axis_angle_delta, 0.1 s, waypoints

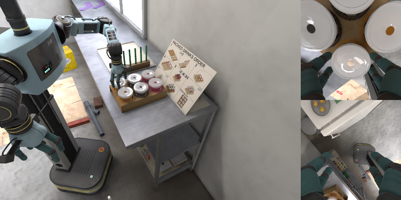R 308 -413 1188, 0 1 -100, -100 -9 0, 84, tips 18 -50 132, 19 50 131, -19 50 131, -19 -50 131. L 370 188 1001, 0 0 -100, -16 -99 0, 77, tips 18 47 131, 19 -47 131, -19 -48 131, -19 48 131. Base. Camera 673 -648 1698, -9 71 -70, 99 14 1

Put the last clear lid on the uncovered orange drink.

right position: 0.0 0.0 0.0; rotation: 0.89 -0.09 -0.44 0.2; gripper: 8.3; index: 0.0 0.0 0.0; middle: 0.0 0.0 0.0; ring: 0.0 0.0 0.0
left position: 0.0 0.0 -0.1; rotation: 0.50 0.82 0.28 0.1; gripper: 8.1; thumb: 0.0 0.3 0.0; index: 0.0 -0.3 0.0; middle: 0.0 -0.3 0.0; ring: 0.0 0.3 0.0
base: 0.0 0.0 0.0
